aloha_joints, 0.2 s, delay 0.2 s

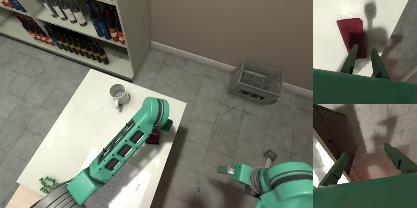R joints 3 -43 57 104 109 161 106, 316 -253 967, 0 0 -100, 0 -100 0, 104. L joints -22 -21 45 80 138 128 155, 389 65 868, 1 -7 -100, -3 -100 7, 36. Torso joints 354. Base. Head 22 69. Camera 252 21 1551, 34 14 -93, 38 -93 0
[-0.380, -0.370, 0.791, 1.398, 2.409, 2.230, 2.711, 0.34, 0.054, -0.749, 0.989, 1.808, 1.896, 2.808, 1.842, 1.00, 0.354, 0.000, 0.000, 0.000, 0.385, 1.200]

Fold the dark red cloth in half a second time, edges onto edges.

[-0.407, -0.439, 0.837, 1.427, 2.355, 2.237, 2.439, 0.34, 0.054, -0.751, 0.991, 1.808, 1.895, 2.809, 1.842, 1.00, 0.354, 0.000, 0.000, 0.000, 0.385, 1.200]
